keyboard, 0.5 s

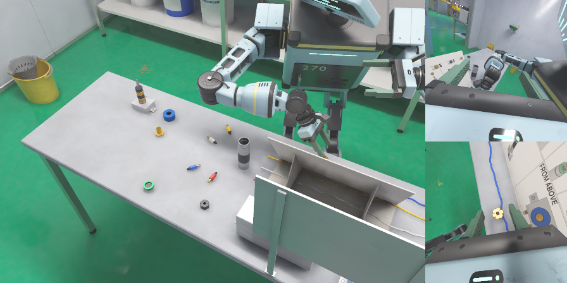R 347 997 857, 51 79 -34, -55 0 -84, 54. L 424 692 864, -98 7 18, 17 -14 98, 110. Camera 1073, -4 74 67, 100 6 0

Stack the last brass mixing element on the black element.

R> d6 f50 s3
